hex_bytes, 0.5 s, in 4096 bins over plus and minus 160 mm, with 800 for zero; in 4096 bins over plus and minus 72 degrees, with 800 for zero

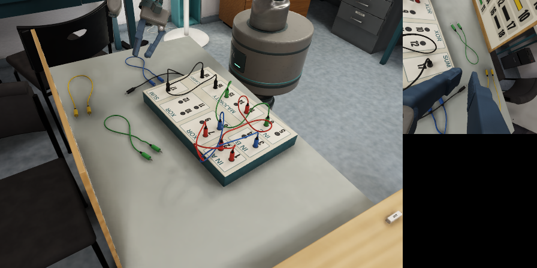R -183 483 852, -26 75 -62, -95 -30 4, 18. Base. Camera 1402, 2 70 72, 100 -3 0

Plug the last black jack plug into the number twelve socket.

6278C49736979A6A23CCD800800800
